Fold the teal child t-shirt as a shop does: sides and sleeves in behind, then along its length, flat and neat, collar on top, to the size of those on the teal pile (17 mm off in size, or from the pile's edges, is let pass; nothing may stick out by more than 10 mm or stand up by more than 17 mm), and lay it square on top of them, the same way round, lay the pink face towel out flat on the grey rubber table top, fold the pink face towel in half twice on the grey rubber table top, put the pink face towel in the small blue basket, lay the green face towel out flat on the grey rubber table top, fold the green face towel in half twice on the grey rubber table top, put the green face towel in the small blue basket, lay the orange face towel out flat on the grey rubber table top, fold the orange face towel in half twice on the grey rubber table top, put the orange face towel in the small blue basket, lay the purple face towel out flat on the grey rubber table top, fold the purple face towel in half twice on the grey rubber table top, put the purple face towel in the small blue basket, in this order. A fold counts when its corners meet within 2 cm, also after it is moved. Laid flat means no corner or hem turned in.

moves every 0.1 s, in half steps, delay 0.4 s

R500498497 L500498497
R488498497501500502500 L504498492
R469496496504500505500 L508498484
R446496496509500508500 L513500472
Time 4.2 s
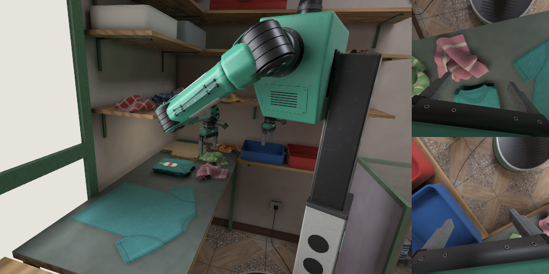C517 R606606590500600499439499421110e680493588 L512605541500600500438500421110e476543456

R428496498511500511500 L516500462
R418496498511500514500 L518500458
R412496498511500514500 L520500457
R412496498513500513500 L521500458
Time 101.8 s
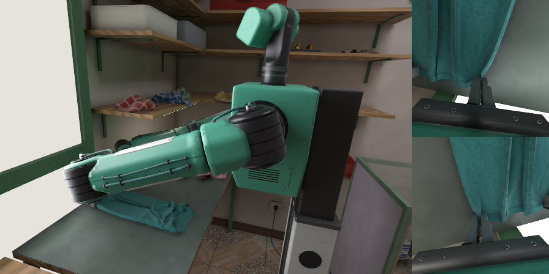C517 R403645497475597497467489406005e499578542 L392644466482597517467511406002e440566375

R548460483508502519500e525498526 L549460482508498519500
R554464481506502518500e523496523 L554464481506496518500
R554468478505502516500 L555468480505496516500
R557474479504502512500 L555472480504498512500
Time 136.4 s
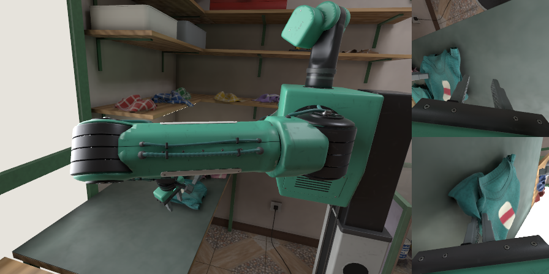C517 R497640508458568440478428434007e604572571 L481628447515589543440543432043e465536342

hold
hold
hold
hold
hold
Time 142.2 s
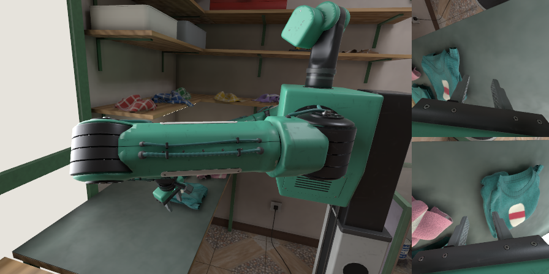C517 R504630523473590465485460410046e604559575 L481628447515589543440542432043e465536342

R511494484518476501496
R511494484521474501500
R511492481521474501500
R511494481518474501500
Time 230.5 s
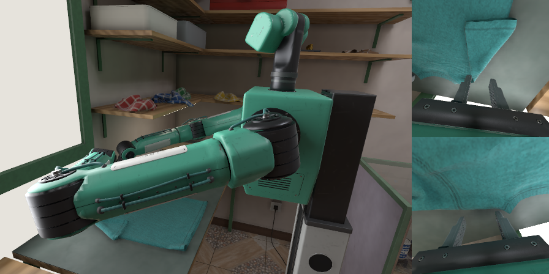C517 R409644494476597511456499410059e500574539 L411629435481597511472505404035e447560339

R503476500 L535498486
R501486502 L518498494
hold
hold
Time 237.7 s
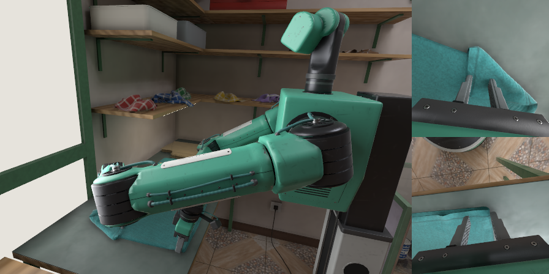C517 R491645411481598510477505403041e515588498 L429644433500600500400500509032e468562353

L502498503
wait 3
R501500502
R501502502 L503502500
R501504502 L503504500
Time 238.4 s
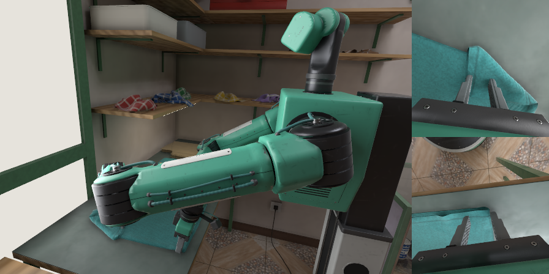C517 R492645411481598510477505403041e515588498 L429644433500600500400500509032e468562353

R501504502 L503504500
R501502502 L503502500
R501502502 L503502500
R501504502
R501504502 L503504500
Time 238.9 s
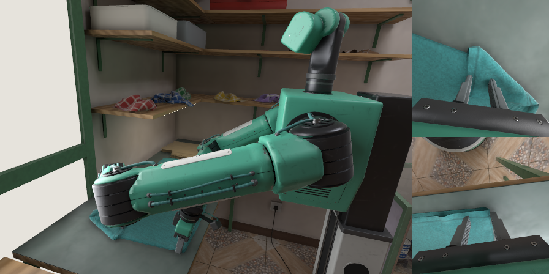C517 R491646411481598510477505403041e516589498 L429645433500600500400500509032e468563353

hold
hold
R500504503502502499493 L501502502499502498495
R501504504 L501504502
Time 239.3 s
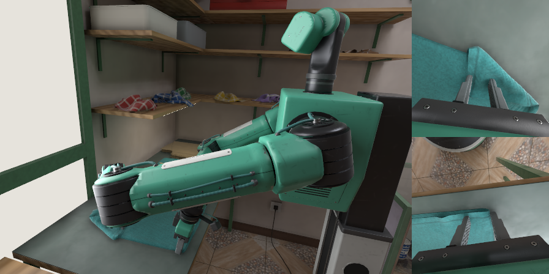C517 R491647411481598509477505403040e516589498 L429645433500600500400500509032e468563353

R502504506501500502495 L498504501500500500493
R503502510 L497502500
R503502510502500499494 L497504500500500500497
R503504510 L497504500
R502502509502500499495 L497502500498500501495
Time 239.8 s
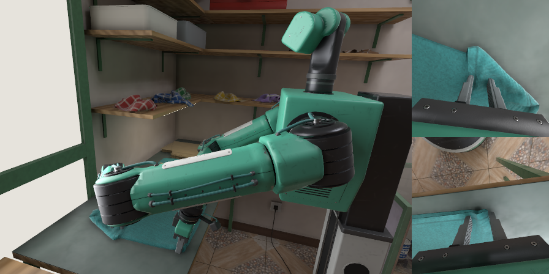C517 R491647411481598510476505403034e516589498 L429645433500600500401500510027e468563354

R503502510 L496504501
R503504510501500502495 L497504500500500500496
R503502510 L497502500
R503502510500500500495 L497504500500498500497
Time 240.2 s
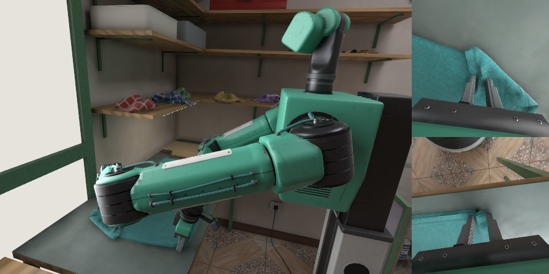C517 R492647412481598510477505403024e516589499 L428645433500600500401500510020e468563354

R502504509 L496504501
R502504509502500499497 L497502500498500501497
R503504510 L497504500
L497504500500500500500
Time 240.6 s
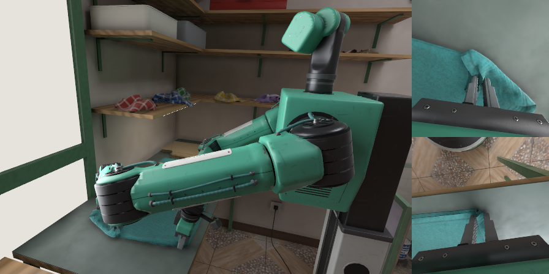C517 R492647413481598510477505403014e517589500 L427645434500600500401500510011e468563355

R503502508
R502504506
L503502500500500500490
hold
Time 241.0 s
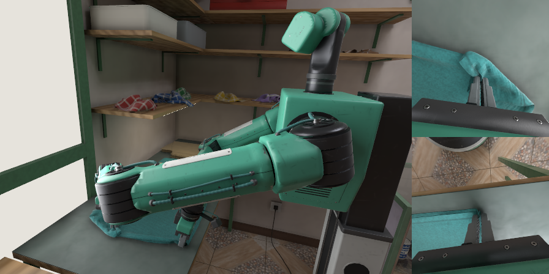C517 R492647414481598510477505403006e517589501 L426645434500600500400500510004e468563355

L500504500
hold
hold
hold
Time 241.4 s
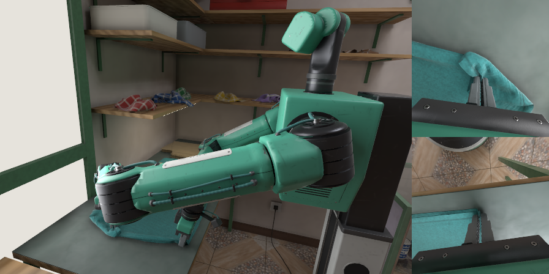C517 R492647415481598510477505403005e517589501 L426645434500600500400500510003e468563355

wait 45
R501500504498502501500 L501496502498498501500
R502496506 L502490503
R502492506496500501500 L504482505500496500500
R504488505494500502500 L502472506501494502500
R504486505494500502500 L501468504
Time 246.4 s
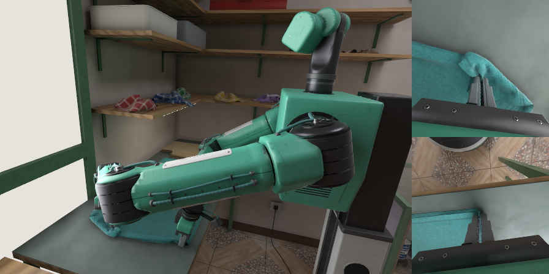C517 R492647415481598510477505403005e517589501 L426645434501600500400501510003e468563356

R504486502494500502500 L501472504500496500500
R501490502494500502500 L502478503500496500500
R501494502 L502486503500496500500
L502492503
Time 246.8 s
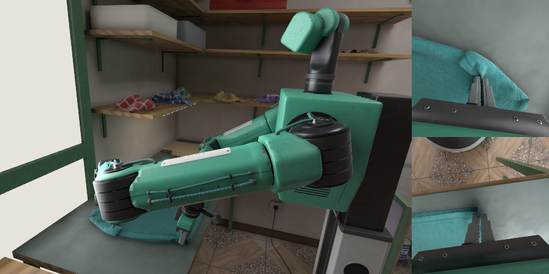C517 R492645416480598507476502403005e518589504 L426642434500600500400500507003e467562355

hold
hold
hold
R501498502498500501500 L503496500
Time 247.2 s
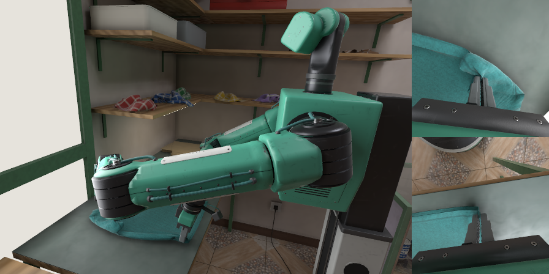C517 R492643416479598503476498403005e518589506 L426638435500600500400500504003e467560355

R502494503496500501500 L501486502500496500500
R504488505491500502500 L502476506500490500500
R505486509490500503500 L503466513498484501500
R505484514487500503500 L504460518498480501500
R504484515485500504500 L503462523500476500500
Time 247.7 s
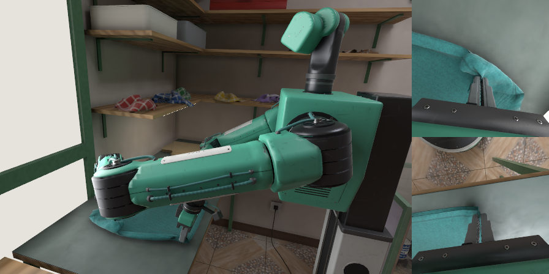C517 R492643416479598503476498403005e518589507 L426637435500600500400500504003e467560355

R505488516484500505500 L505470526500474500500e497488528
R508490519485500504500 L506474534500472500500e497484535
R508490524485500504500 L507476538500470500500e499492538
R508492524485500504500 L508480542500470500500e504502540
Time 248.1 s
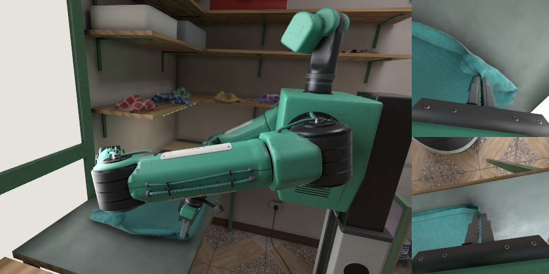C517 R493640418477597494476489403005e521589512 L426630438499600500400499491003e466557356

R508496524485500504500 L508488542500472500500e505502542
R507498522485500504500 L509498541500474500500e506506543
R507502522487500503500 L508508539501476502500e506508543
R508504519487500503500 L508518539501476502500
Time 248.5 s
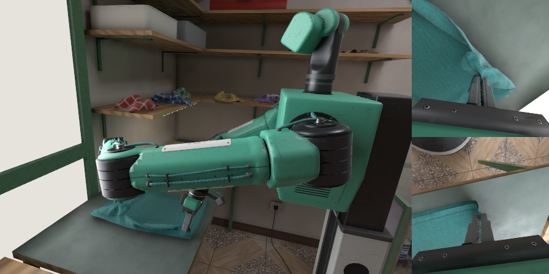C517 R494638423474595483477477405005e526590522 L427624446500600499405500469003e466554362

R506506518485500504500 L507522538500476500500
R506508518486500505500 L507526535500478500500
R508508517488500504500 L506528531500478500500
R507508515487500503500 L505528526501480502500
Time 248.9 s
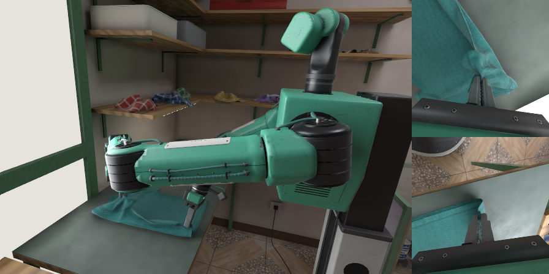C517 R495638427472593474477468408005e534591531 L428625454500600500411500454003e467555371

R505510514487500503500 L506530524501484502500
R504510512488500504500 L506534521500486500500
R505512509490498503500e524498522 L504536518500486500500
R505512506491500502500e518496516 L504530512500488500500
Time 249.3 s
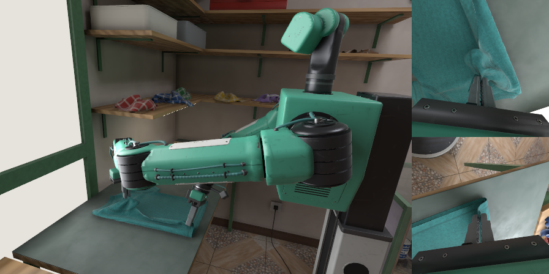C517 R496640432470588464479457412005e542592539 L429631463500600499422500437003e469558380

R502508503494500502500e513500510 L503520508501492502500
hold
L503502498
R502498499 L502498496
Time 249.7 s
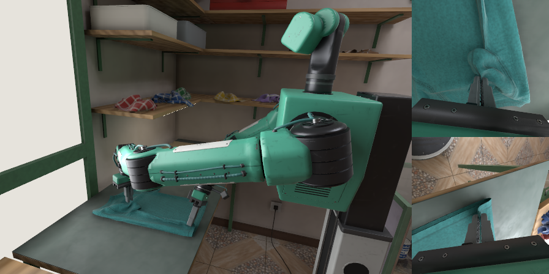C517 R497643434468584456480449417005e549593544 L429639467500600499429500429003e472563387

hold
hold
hold
R502498496
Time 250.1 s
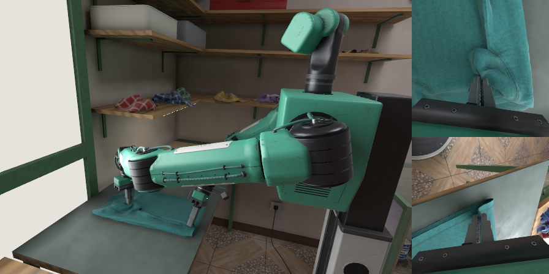C517 R497643435467583454480447418005e551593546 L430641468500600500431500428003e473565388

R501500494 L502498496
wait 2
R502498499
hold
L500500497
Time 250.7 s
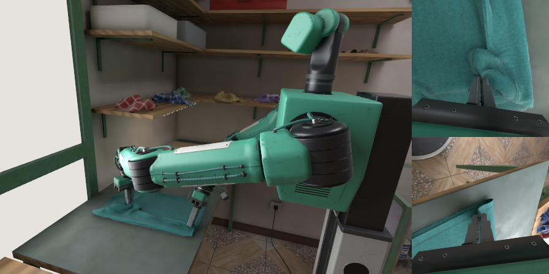C517 R497644435467583454480447418005e551593545 L430641468500600500431500428003e473565388

L500504497
R502498499502500499503 L503506498499500498510
R503498500506500498500 L503506498499500498504
R502500503512500496511 L503504500500500500511
R504500505518500496500 L504500502
R503498508519500495511 L507498502500500500514
R505496509521500494500 L509498505
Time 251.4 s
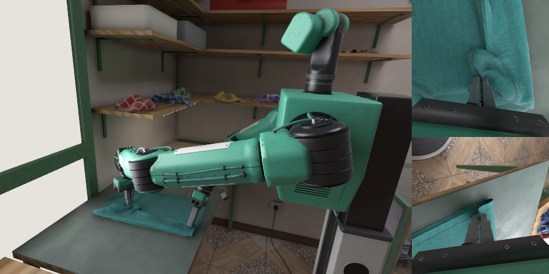C517 R497644435468583455480447417006e550593545 L429642468500600500431500428003e473565389

R504494512522500496511 L511498507500500500509
R504492512520500497500 L512498509
R504492512518500496505 L511498507501500502504
R506494508512500496500 L509496505
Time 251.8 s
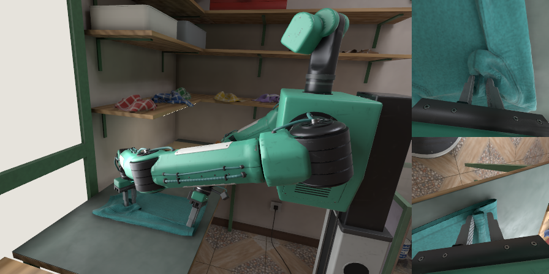C517 R498644436470589464479458412028e546592543 L430643468501600499431500428024e474566390

R504496505508500497500 L507496502
R501498502504500499500
hold
hold
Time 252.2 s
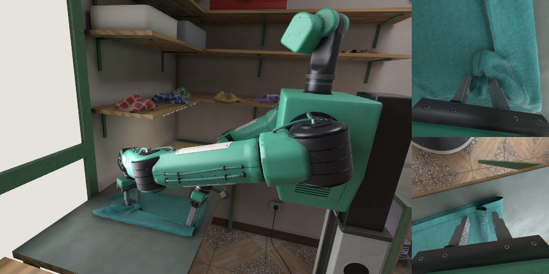C517 R498643439473594478478472407044e540590540 L432643471500600500431500428037e474566391

R503480500504500499500e485484497 L500480497
R502462503510500497500 L498460497500498500500
R501452507515502496500 L498446494e489470493
R500452513516502498500 L499446493503496500500e486468488
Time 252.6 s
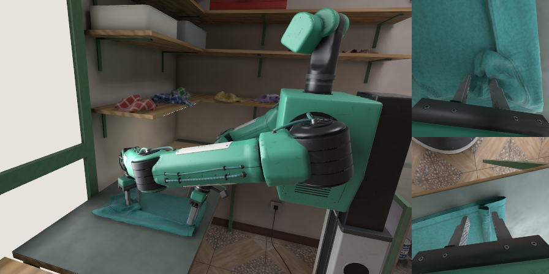C517 R498642440474595481477475406044e539589539 L433643471500600500431500428037e474566391

R497460522513502500500 L500452490506490501500
R498470530506502501500 L502462483506486501500
R498476542504504502500 L504468476506484501500
R496480554504504502500 L505472468506482501500
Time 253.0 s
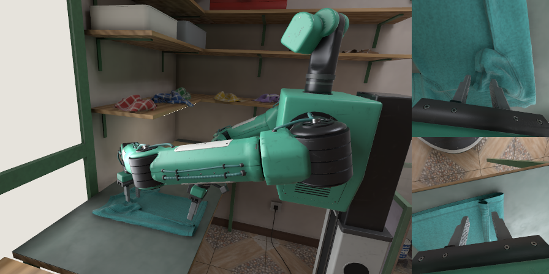C517 R499636441476596488477482404044e534585538 L432636471500600500432500427037e472562389

R496482564504502502500 L506476459508484501500
R495484575504502502500e543470555 L507480454508484501500
R495488585504504502500e551464559 L509484447507482499500
R495492588504504502500e557466560 L513488445506484501500
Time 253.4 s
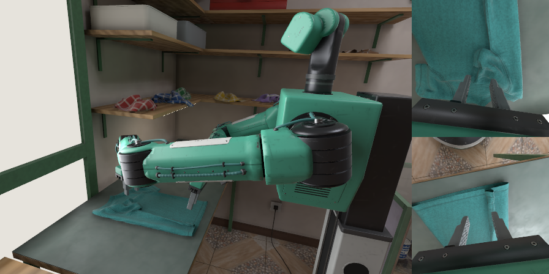C517 R498629448475597494475488404044e534580541 L432628468499600504439502421037e469558381

R495494575 L510492451506488501500
R497496555501502502500 L507496464503492500500
R499498528 L505498481502496499500
hold
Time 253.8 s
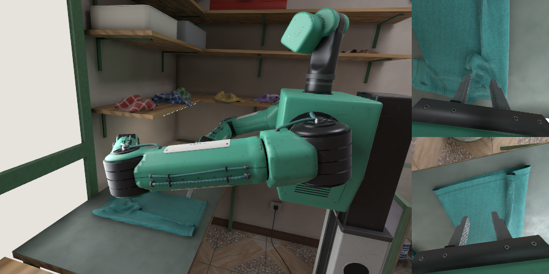C517 R496626464474596498473490404044e543573553 L433624458497600509450507414037e466557366

L502498499
hold
R500498500 L504498499500498500497
R486498505500496500500 L522500496501496502500
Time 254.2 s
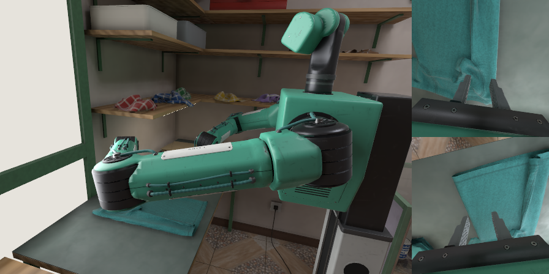C517 R495625477473596499472491405044e552569561 L435623450496599512456509411037e466557356

R471500512500490500500 L541504491501496504496
R458502520498486501500 L562506485501494504500e502502473
R445502527496482501497 L576508484501490504496e502502470
R439500530496482501500 L583508483502490506500e503506475
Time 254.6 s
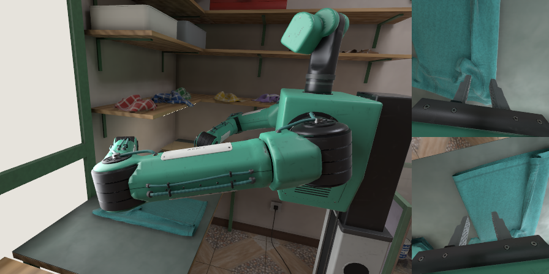C517 R495625477473596499471491405044e552569561 L435623450497599512456509411036e466557356

R438500528498482501500 L585510482501490504495e504512476
R438500528498480501500 L585510482502490503500e505514481
R441502528496480501500 L582510482502490503495e505512486
R442502530496482501500 L583508483502490506500
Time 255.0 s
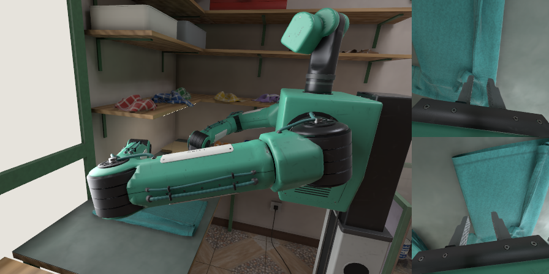C517 R486626481473596495481489402041e553567562 L447624448493599512461508408026e466557350

R441502531496482501500 L585508482502490506496
R439500530497480502500 L585510482501490504500
R442500527498482501500 L579510484501490504500
R455500520498486501500e477494487 L563506486502492503500
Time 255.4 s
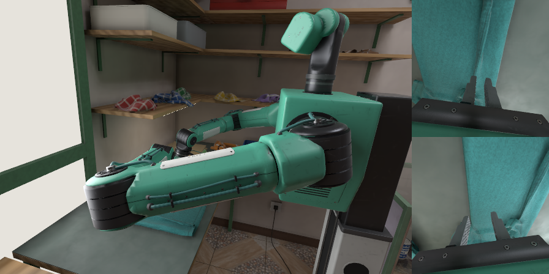C517 R472627488474596488496487401041e551565561 L466627444488598513468508406016e467559345

R471500515498490501500 L545504490501494502500
R486498505 L524502494
L509500498500500500503
R502498499500500500500
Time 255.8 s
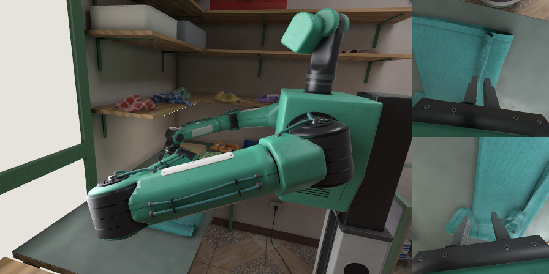C517 R458627495476595482510484402041e547565559 L483629441483598513475508404012e469564345

L502498499500500500495
hold
R502498499
hold
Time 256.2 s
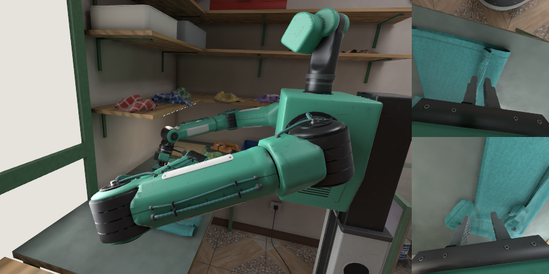C517 R454628497476595480515483403041e545564558 L489630440481597513477509403014e469566346

hold
R491498485503492500497 L504498495
R477498467506486498500 L508500491497500500503
R464500454508480497500 L511502489496500498500
R458500446510474497497 L513504487496500498494e498496501
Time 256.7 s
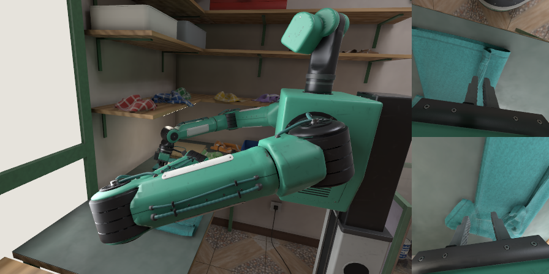C517 R454628497476595480515483403041e545564558 L489630440481597513477509403010e469567346

R458500446512470496500 L516504488496502498500
R463500450512470496500 L515506491496502498500
R467502455510470497500 L515508491495500496500
R468502459510472497495 L514510492495500496500
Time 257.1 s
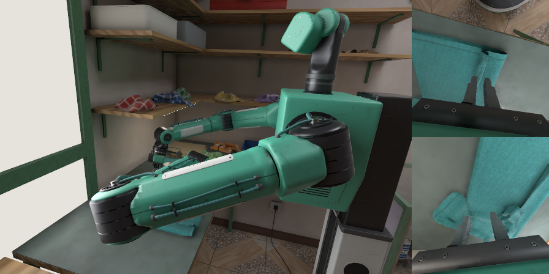C517 R448628490480596481526487404035e538564553 L491631438482598511477507403013e469567346

R471504462510472497500 L512510493496500498500
R474506467510470497500 L509512493496500498495
R476506473510470497500e461488447 L509512495496500498500
R479508476510472497500e468494449 L508512497496500498500
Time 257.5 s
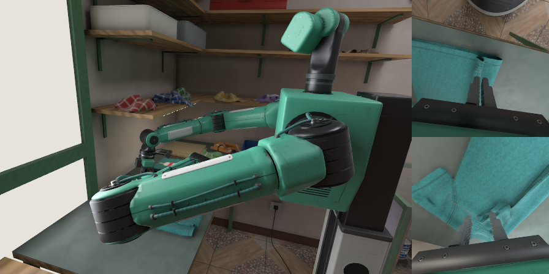C517 R440629479487598486547493412030e525563540 L494632436484598508477504403005e469567346

R481516479507480499500e473504452 L509516498
R486528483504488499497 L509520498
R491536489 L507522502
R495542494 L506522505
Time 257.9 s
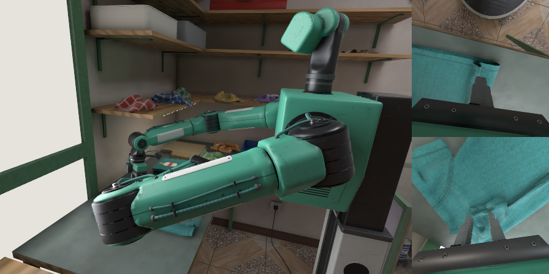C517 R434631473492599491564498423030e517562529 L495635435486599505477501403000e470568347

R499540498 L506520505
R503532500 L505518506
R502518503 L506512508
R504508505 L506506511
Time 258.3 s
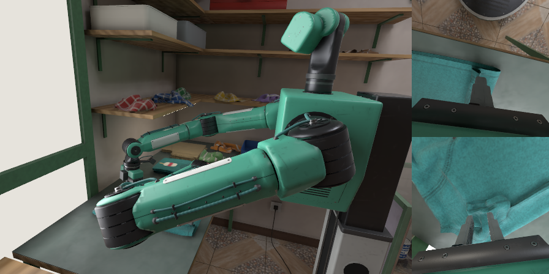C517 R430638469494600494571500430027e513564521 L497640435486599504477501403000e471571348

R506502511 L506504511
R507498515 L504502512
R508498519 L505502514e498496520
R509498521 L507500515e496494521
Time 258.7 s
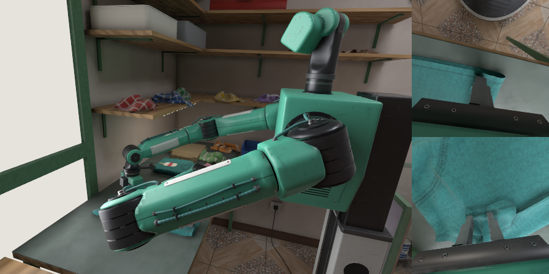C517 R430644469494600494571500430027e513568519 L498644437486599504477501403000e471574350

R508498519 L505498514e501502517
R505496514 L505498509499500498500
R502496506
R503498500
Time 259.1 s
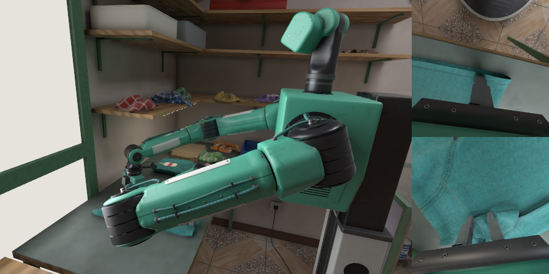C517 R431644473494600494571500430027e514568521 L498645439486599504477500403000e471574353

hold
hold
hold
hold
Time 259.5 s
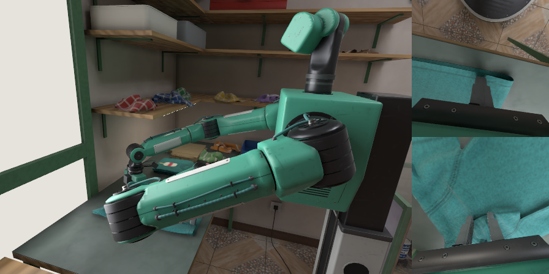C517 R432644475494600493571500430027e515568523 L499644441487599503477500403000e471574356

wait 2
R503484500 L501484502
R503468500 L500468503501500502510
R504460502500504500500 L498460507500500503507
R508462504497510500504e504482515 L497462510500500503511
R513466510494518502500e511484527 L495466514501500504500
R518470519491524505500 L491472515501500504508
